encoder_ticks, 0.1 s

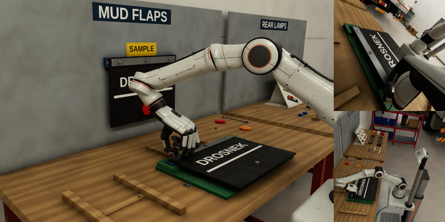R joints -16 49 62 -56 130 120, 622 111 42, 1 0 -100, -87 -49 -1, 2, tips 25 49 155, 25 84 157, 9 61 105, -14 59 91, -30 55 84. Torso joints 508. Base. Camera -71 893 460, 68 -70 -23, -72 -70 1
1862,2608,2757,1416,3532,3415,2,25,49,155,25,84,157,9,61,105,-14,59,91,-30,55,84,508,0,0,2048

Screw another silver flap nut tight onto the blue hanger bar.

1842,2584,2800,1397,3476,3365,2,25,49,155,25,84,157,9,62,105,-14,58,92,-30,55,84,508,0,0,2048
